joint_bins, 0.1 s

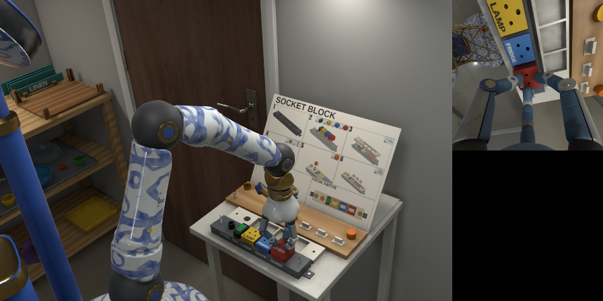R joints -23 17 -21 115 8 49 27, 454 29 73, 0 0 -100, 87 -50 0, 20, tips 0 -17 147, 18 11 146, -14 8 147. Torso joints 495. Base. Camera -102 -731 934, 41 75 -52, 84 -53 -10

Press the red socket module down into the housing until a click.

128 128 128 128 128 128 128 21 128 129 128 127 128 128 129 127 128 128 128 128 128
